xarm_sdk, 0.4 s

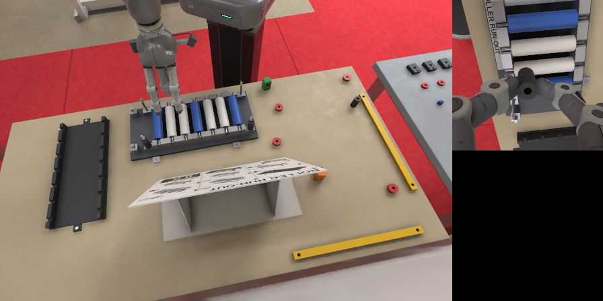R 406 13 1034, 5 3 -100, 88 48 6, 14, tips 0 -20 175, 30 95 176, 0 17 177, -30 95 176. Base. Camera 778 403 1594, -38 -22 -90, -44 90 -3
arm.set_servo_cartesian([406.4, 13.4, 1034.1, 176.6, -0.3, 118.7])
arm.set_gripper_position(80)
arm.move_thumb(0.0, -20.4, 175.1)
arm.move_index(30.3, 95.0, 175.9)
arm.move_middle(0.0, 17.3, 177.3)
arm.move_ring(-30.3, 95.2, 176.0)
base.move(0.0, 0.0, 0.0)

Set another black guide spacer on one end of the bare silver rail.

arm.set_servo_cartesian([443.4, -89.8, 1023.5, 176.5, 0.2, 103.7])
arm.set_gripper_position(3)
arm.move_thumb(0.0, -7.4, 170.1)
arm.move_index(30.3, 94.7, 176.1)
arm.move_middle(0.0, -2.8, 168.3)
arm.move_ring(-30.3, 94.9, 176.1)
base.move(0.1, 0.0, 0.0)
